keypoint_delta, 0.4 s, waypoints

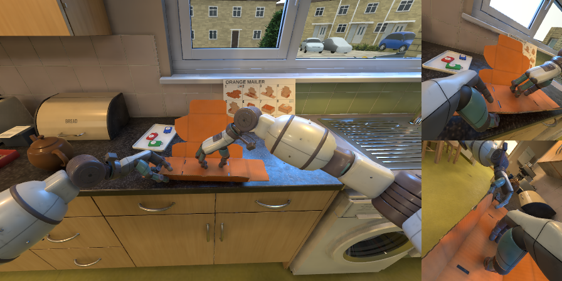R 10 466 515, -1 99 15, -100 -1 1, 46, tips 20 25 153, 30 89 154, 6 94 155. L -172 455 454, 78 63 -2, -3 1 -100, 17, tips 21 -31 153, 23 -84 155, 9 -54 92. Base. Head 0 34. Camera 490, 0 56 83, 100 0 0

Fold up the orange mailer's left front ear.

R501520504505500499496500499t502499500i500503501m500500500 L511487551494509518493509483t502478494i503521494m500501497 B500500500 E499500
